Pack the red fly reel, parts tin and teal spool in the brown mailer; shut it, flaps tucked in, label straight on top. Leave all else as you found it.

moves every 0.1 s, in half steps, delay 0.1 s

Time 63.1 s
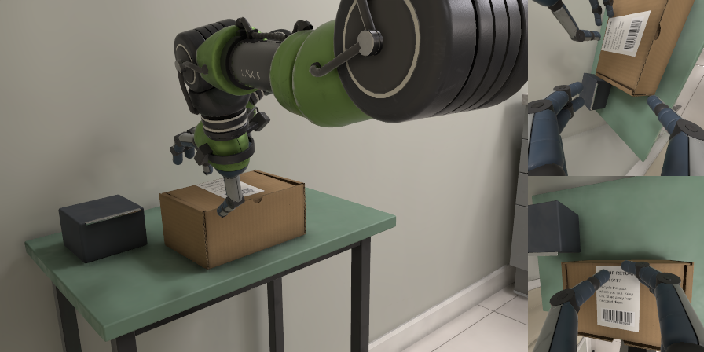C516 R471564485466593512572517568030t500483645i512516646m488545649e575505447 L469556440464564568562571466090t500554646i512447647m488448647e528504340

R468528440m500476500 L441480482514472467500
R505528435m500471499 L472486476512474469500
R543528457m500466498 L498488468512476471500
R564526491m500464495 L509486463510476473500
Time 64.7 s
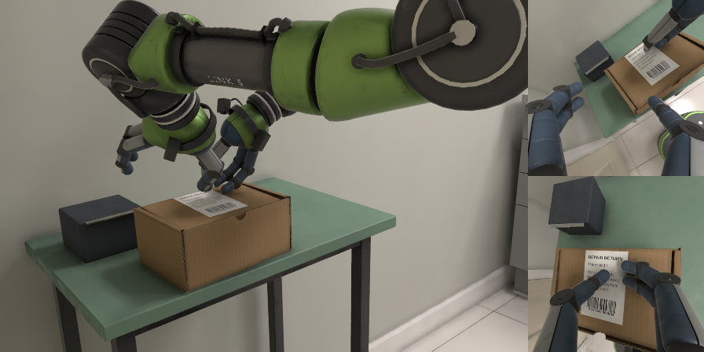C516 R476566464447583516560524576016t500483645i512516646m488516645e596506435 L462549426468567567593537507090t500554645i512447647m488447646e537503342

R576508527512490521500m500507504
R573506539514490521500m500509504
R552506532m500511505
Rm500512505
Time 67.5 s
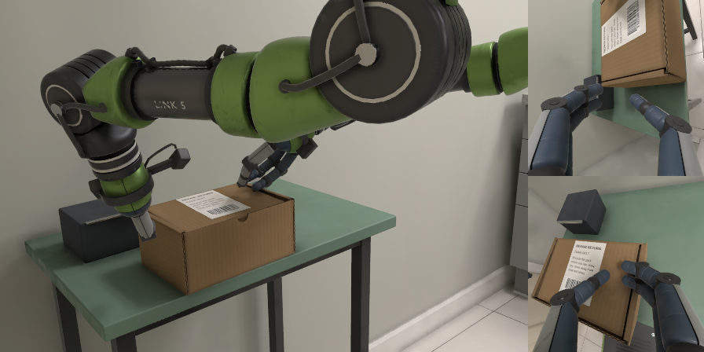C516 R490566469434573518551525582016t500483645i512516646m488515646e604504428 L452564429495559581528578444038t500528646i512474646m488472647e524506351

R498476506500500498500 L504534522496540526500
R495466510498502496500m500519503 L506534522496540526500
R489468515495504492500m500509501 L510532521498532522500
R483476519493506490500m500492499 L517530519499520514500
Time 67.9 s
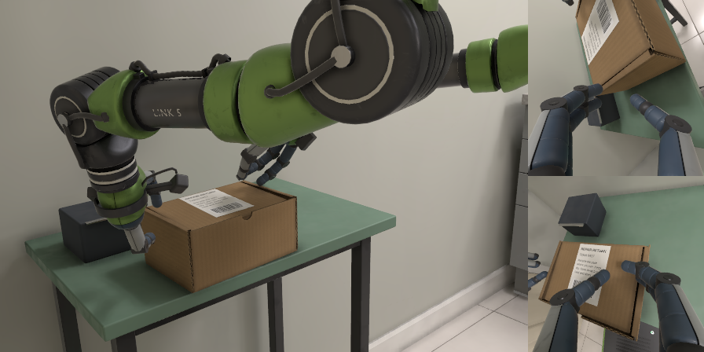C516 R489561470436575518553525581027t500483645i512516646m488538651e604505428 L453570433506561579499579439039t500529646i512473646m488472647e520506353

R480488524493506488500m500481496 L519528515
R478496526491508487500m500480496 L517522511
R478500528491508485500 L513516511
R478502528491508485500m500493498 L511508517
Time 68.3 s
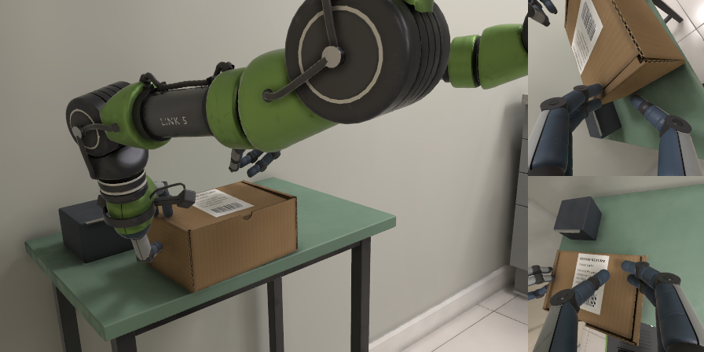C516 R485560475443580517558525578018t500483645i512516646m488519648e598506432 L455574436507561579495579439039t500529646i512473646m488472647e520506353

R478500528491508485500 L514504527
R478500528491508487500 L519502543m500502500
R478500528491508485500 L524502554m500503499
R478500528491508487500 L527502562
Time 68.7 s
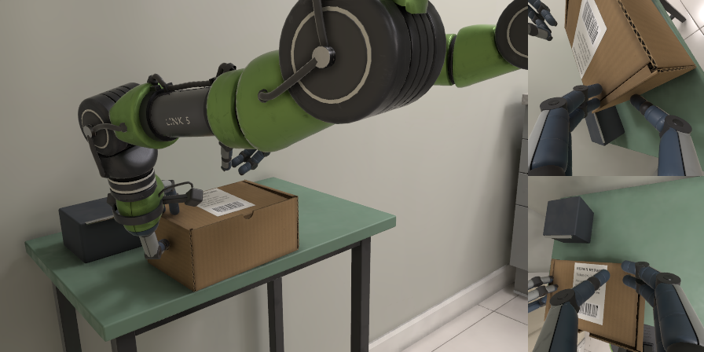C516 R481561479451586515563524574016t500483645i512516646m488516647e591506437 L458575442507561579495579439040t500529646i512473647m488470647e518506354

R476500528491508487500 L527502562t500499500m500504499
R478502528491508485500 L524502558m500505499
R478500528489508485500 L522502549
R478500526489508485500 L517502535
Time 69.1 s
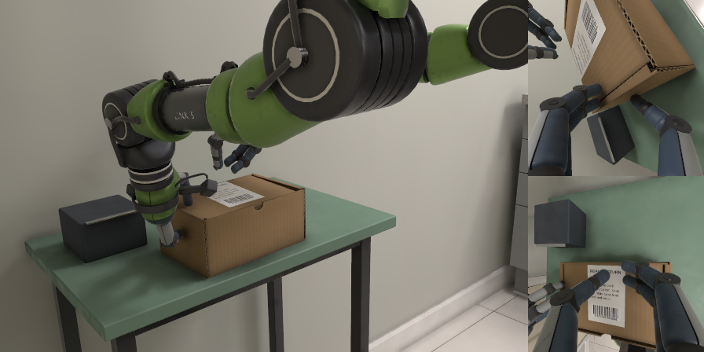C516 R477561484459590512569522569016t500483645i512516646m488516647e584506442 L461575452507561579494579439040t500529646i512473646m488471646e515506356

R481500521491506489500 L512502523t500499499m500506499
R489500513
Lt500498499
Lm500503500
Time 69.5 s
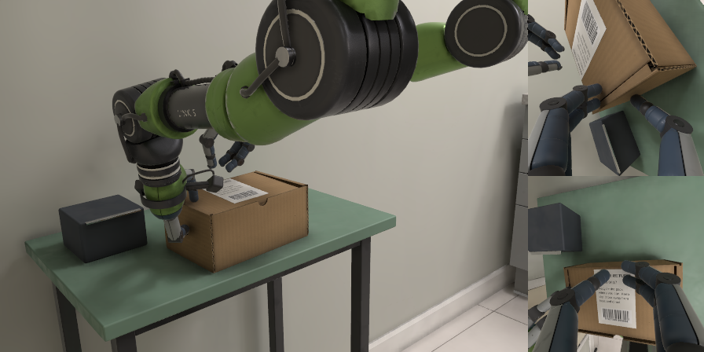C516 R475561487464593509571521567016t500483645i512516646m488516647e579506445 L462575454507561579494579439040t500529645i512473646m488471646e514506357

R502498500 Lt500495499i500503499m500504499
Lt500494499i500504499
hold
hold
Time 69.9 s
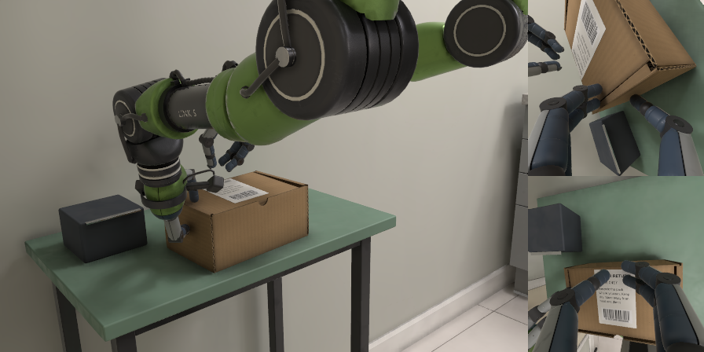C516 R475561487464593509571521567016t500483645i512516646m488516647e579506445 L462575455507561579494579439039t500527645i512473646m488471646e514506358

R500514496500498500500 L502502500
R499528492500494500500 L502504500
R499534492
R497528492
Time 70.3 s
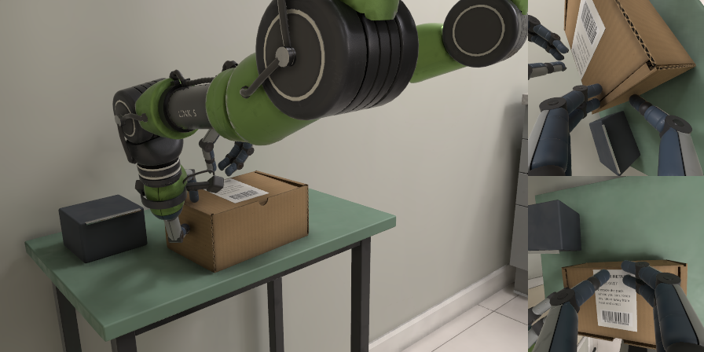C516 R475565486464593509570521568016t500483645i512516646m488516647e578505445 L462575454507561579494579439038t500527645i512473646m488470646e514506358

R481518481
R462510467
R449508454
R450506445m500504502
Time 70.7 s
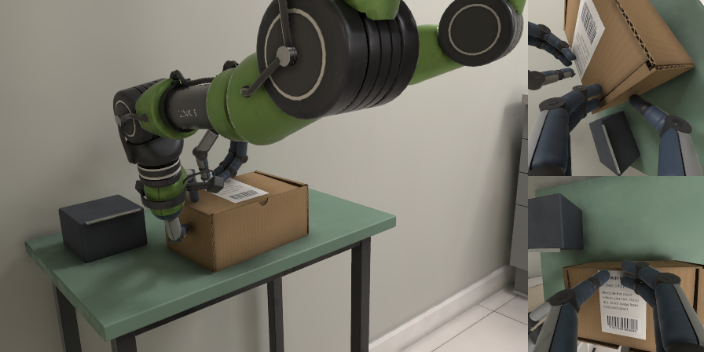C516 R470566482464593509570521569015t500483645i512516646m488513645e575505446 L462575454507561579494579439038t500527645i512473646m488470646e514506358

R482506439m500504503
R518506441m500505503
R546508467m500505503
R560508504m500506503
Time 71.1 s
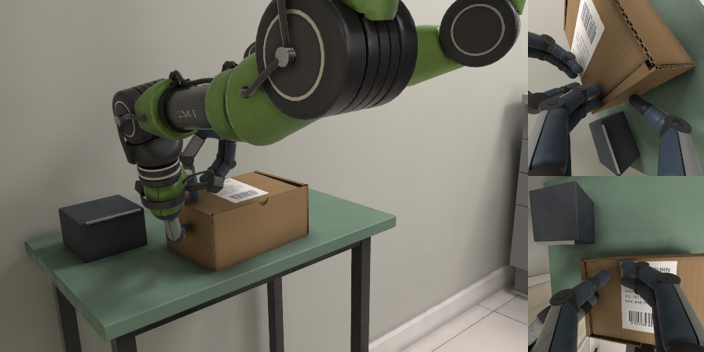C516 R469567473464593509570521569014t500483645i512516646m488512645e579506443 L462575454507561579494579439038t500527645i512472646m488470646e514506358

R565506533m500508504
R565504543m500510504
R561504518500500502500m500512505
R553506484502498504500m500513504
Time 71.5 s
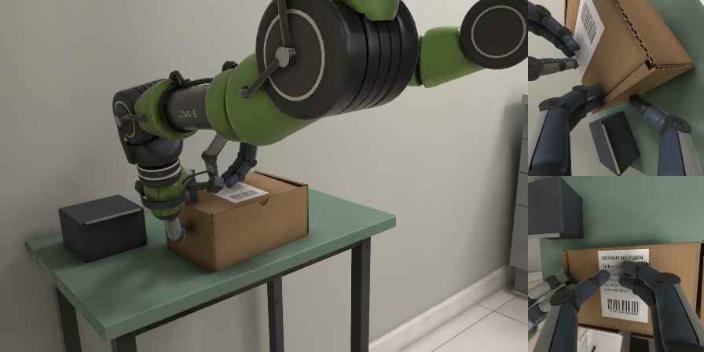C516 R479567478463593508570522569013t500483645i512516646m488511645e585506441 L462575454507561579494579439038t500527645i512472646m488470646e514506358

R523506456505498510500m500514504
R490506443505496516500m500514504
R463506438507496520500m500513504
R457508439508496522500
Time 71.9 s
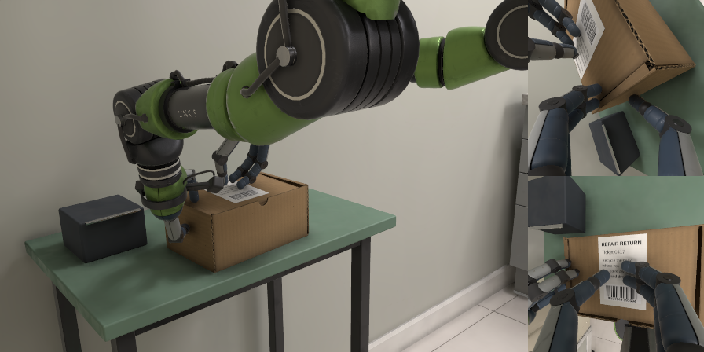C516 R480566472457590510567524570017t500483645i512516646m488518646e590506438 L462575454507561579494579439038t500527645i512472646m488470646e514506358

R486510439508496522500m500507503
R522512440506496524500m500505503
R552514466506496524500m500503503
R566512499506496524500m500504502
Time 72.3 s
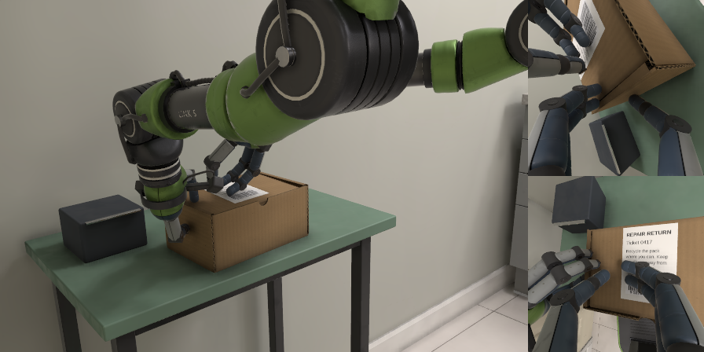C516 R479566462445582514561529573016t500483645i512516646m488517647e598506434 L462575454507561579494579439038t500527645i512472646m488470646e514506358

R572510531506496524500m500506503
R569506543506496522500
R551504534505498516500
Rm500512503
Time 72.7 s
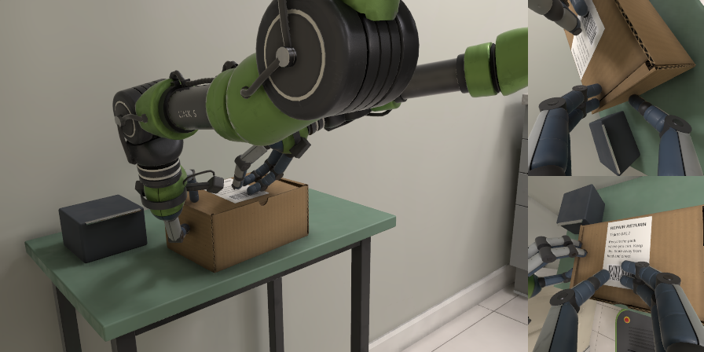C516 R490566468435574515556534576014t500483645i512516646m488512646e605504428 L462575454507561579494579439038t500527645i512472646m488470646e514506358

Rm500513503
Rm500513503
Rm500513503
Rm500514503
R504482504t500492500i500508500m500523502 L495486490500496498500t500499500i500502500m500503500
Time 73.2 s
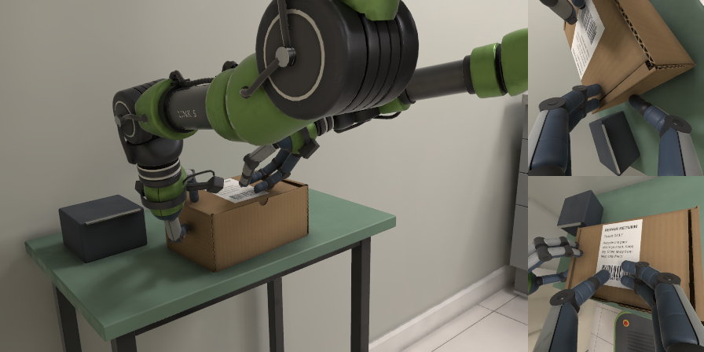C516 R491566469434573516555534576015t500483645i512516646m488514646e605504427 L462575454507561579494579439038t500527645i512472646m488470646e514506358

R507442510502500500500t500484500i500517500m500532501 L482454469500492494500t500511501i500491501m500493501
R516420531506502500500t500476500i500524500m500541497 L475432454501484488500t500524501i500478501m500481501
R530424560512506499500t500477500i500524500m500524497 L476430448503474482500t500527500i500474500m500476500
R546448587518508499500m500507499 L482440447502468478500t500519500
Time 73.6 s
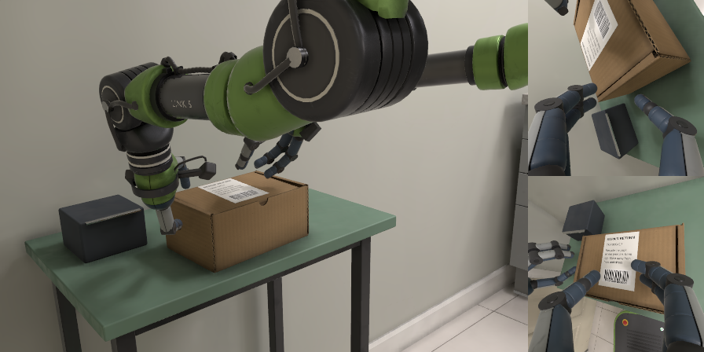C516 R493556474434573519556532576065t500461646i512537647m488551646e607504425 L459566449504561579504579439071t500545646i512456648m488456647e517506355

R554468604520510499500m500495501 L484448449502464476500
R556480612522510496500m500493501 L484450451502464474500
R557484616522510496500 L484452451502464474500i500499500
R557486616522510496500 L485452453504462474500
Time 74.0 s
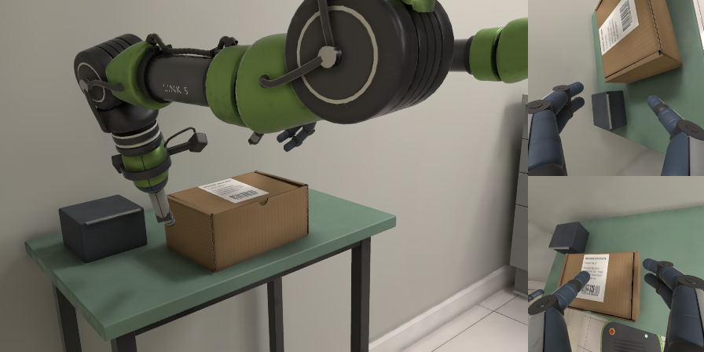C516 R502551492436571530561522576075t500454646i512545647m488547647e602504422 L456558440496560580528578444089t500554646i512447646m488447646e521506352

R559486616522510498500 L487452453504462476500
R549488595518510499500 L489460461503470480500
R530492558 L494476474501482488500
R514496523 L497488488502492494500
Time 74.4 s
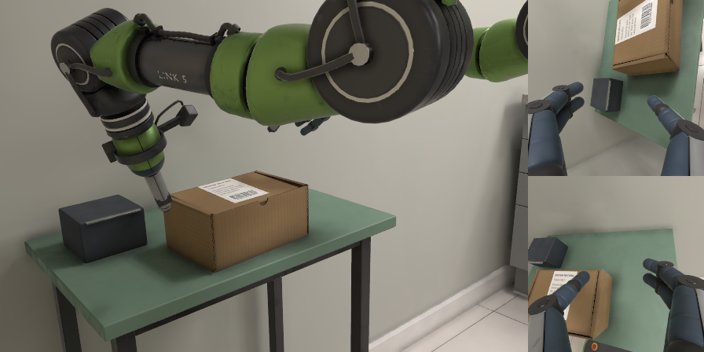C516 R510549509438567540564514575075t500454646i512545647m488546647e597505424 L453551433488559580547574452090t500554646i512447647m488447646e524506350

R504498506
hold
R502498500502500500500 L502500498
hold
hold
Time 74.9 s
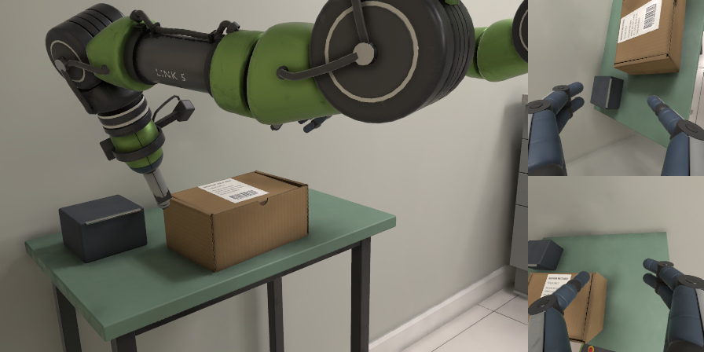C516 R510549510439567542565513575075t500454646i512545647m488546647e596505424 L453550433488559580548574453090t500554646i512447647m488447646e524506350

R502500498
hold
L502498498
L502498496
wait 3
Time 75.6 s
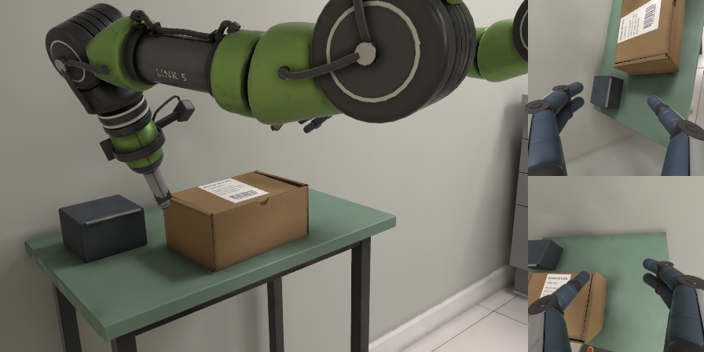C516 R510549510439567542565513575075t500454646i512545647m488546647e596505424 L453550433488559580548574453090t500554646i512447647m488447646e524506350

hold
hold
hold
hold
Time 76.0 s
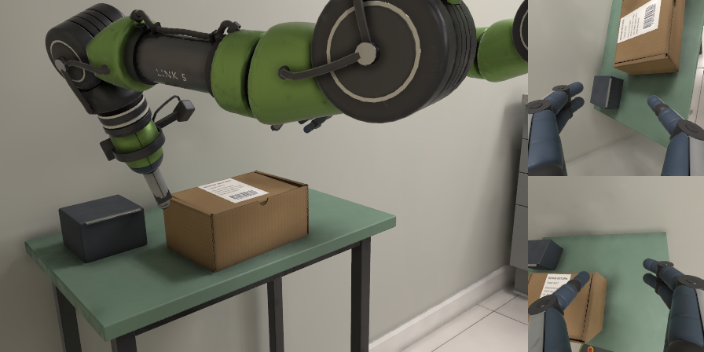C516 R510549510439567542565513575075t500454646i512545647m488546647e596505424 L453550433488559580548574453090t500554646i512447647m488447646e524506350

hold
hold
hold
hold
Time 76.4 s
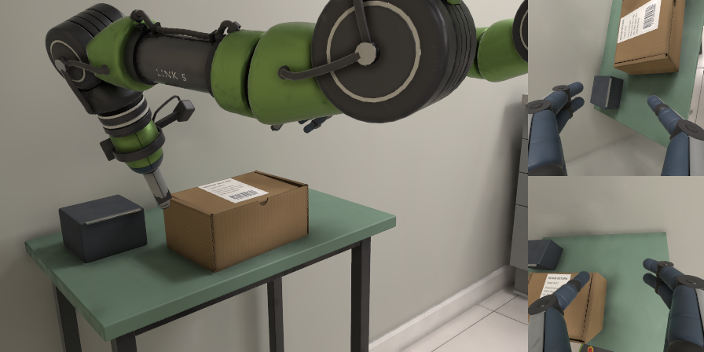C516 R510549510439567542565513575075t500454646i512545647m488546647e596505424 L453550433488559580548574453090t500554646i512447647m488447646e524506350

done
